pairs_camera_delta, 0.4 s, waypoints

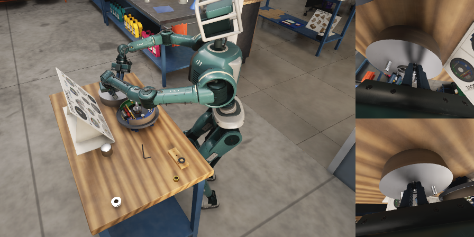R -370 -225 1565, -15 98 16, 96 18 -20, 11. L -396 -158 1491, -14 27 95, -97 17 -19, 11. Base. Camera 947, 1 -75 -67

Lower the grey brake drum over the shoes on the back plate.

R: position x=+14 y=-106 z=-105 rotation rx=+0.1 ry=+0.1 rz=-0.2 grip=-11 | L: position x=+15 y=-103 z=-107 rotation rx=+0.2 ry=+0.1 rz=-0.5 grip=-11 | base forward=+0 left=+0 turn_left=+0.0
